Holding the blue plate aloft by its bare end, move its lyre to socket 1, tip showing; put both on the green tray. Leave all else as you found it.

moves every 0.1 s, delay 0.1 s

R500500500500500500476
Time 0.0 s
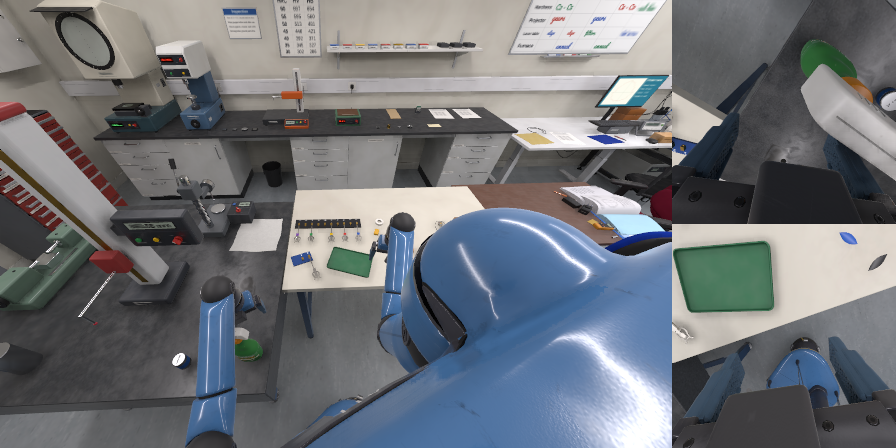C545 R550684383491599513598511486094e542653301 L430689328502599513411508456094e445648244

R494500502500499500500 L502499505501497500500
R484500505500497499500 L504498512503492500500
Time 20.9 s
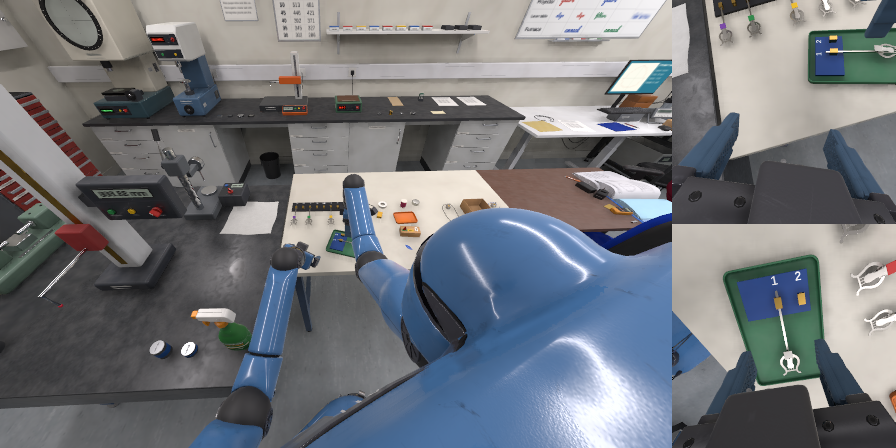C545 R518675415500600501527499596068e528631337 L474666377508574567591522465094e460639259

R500500500
hold
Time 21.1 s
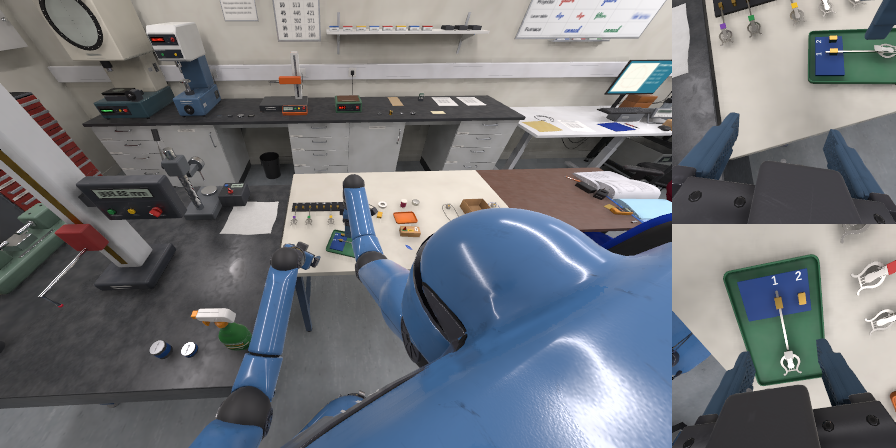C545 R518675415500600501527499596077e528631337 L474666377508574567591522465094e460639260

hold
hold
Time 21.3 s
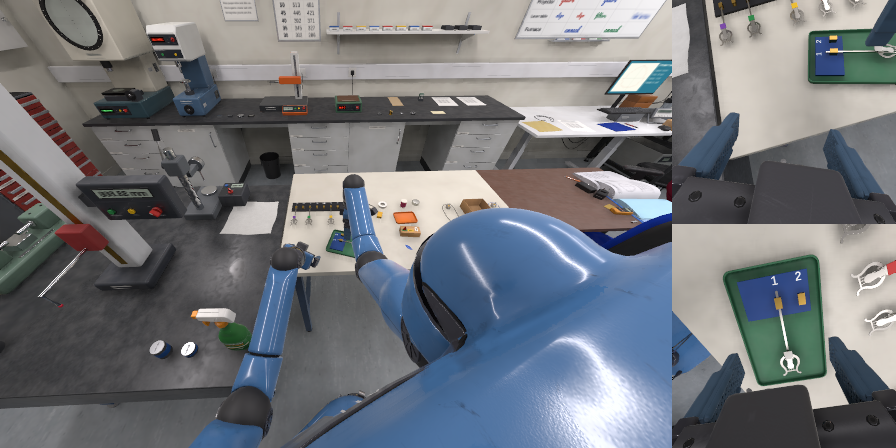C545 R518675415500600501527499596094e528631337 L474666377508574567591522465094e460639259

hold
hold
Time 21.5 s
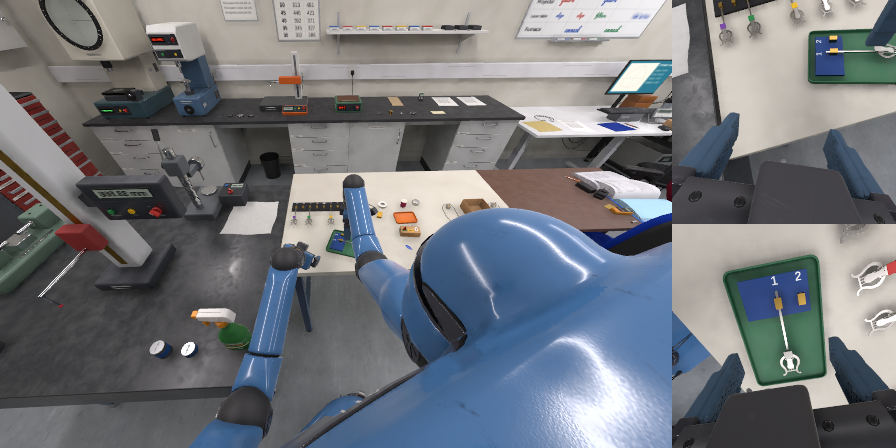C545 R518675415500600501527499596094e528631337 L474666377508574567591522465094e460639259

hold
hold
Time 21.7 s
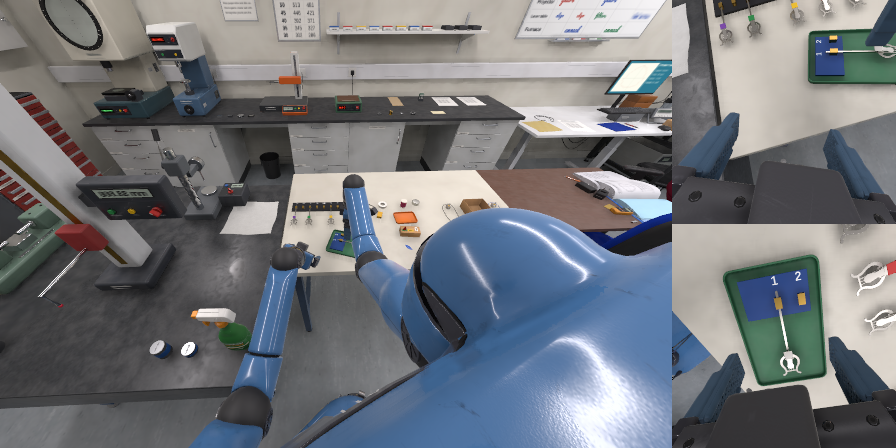C545 R518675415500600501527499596094e528631337 L474666377508574567591522465094e460639260

hold
hold
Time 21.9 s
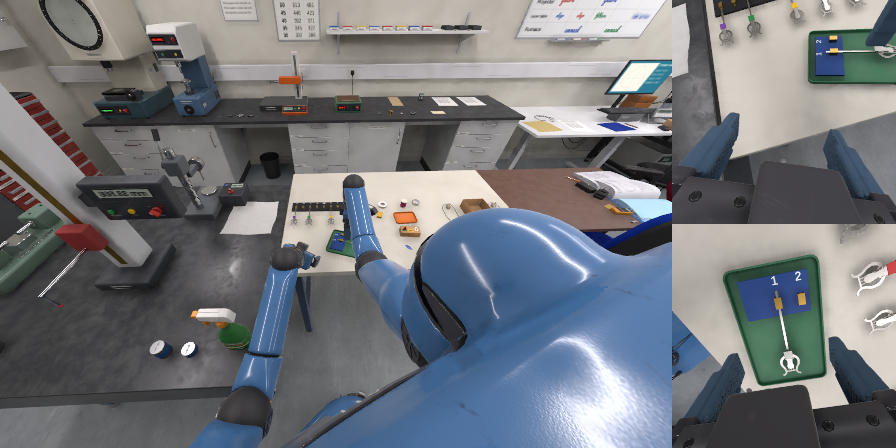C545 R518675415500600501527499596094e528631337 L474666377508574567591522465094e460639259

hold
hold
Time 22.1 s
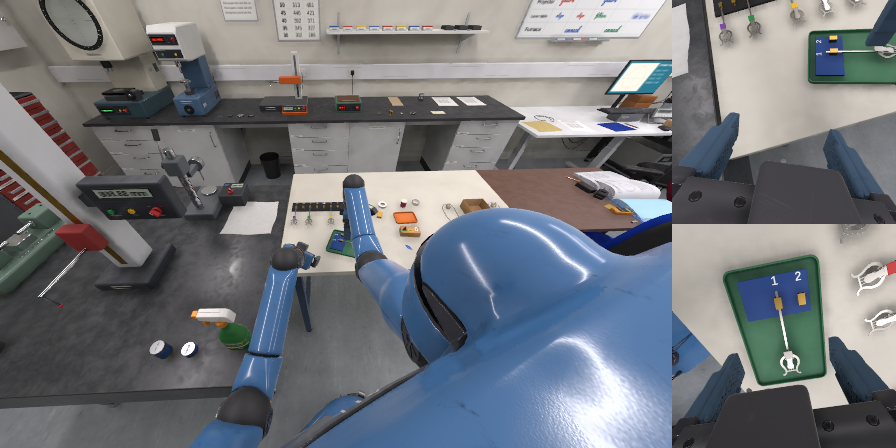C545 R518675415500600501527499596094e528631337 L474666377508574567591522465094e460639259

done
